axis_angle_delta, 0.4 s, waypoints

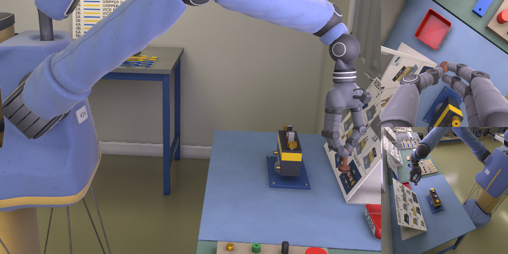R 901 -247 172, 7 -19 -98, -91 -41 2, 0, tips 0 -11 176, 15 14 178, -15 4 176. Base. Camera 500 -1492 680, -1 94 -34, 100 1 1

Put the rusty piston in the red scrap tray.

position: 7.2 -6.5 -3.8; rotation: -0.13 -0.94 0.32 0.8; thumb: 0.0 0.7 -0.3; index: 0.0 -1.0 -0.4; middle: 0.0 0.0 0.0
base: 0.0 0.0 0.0
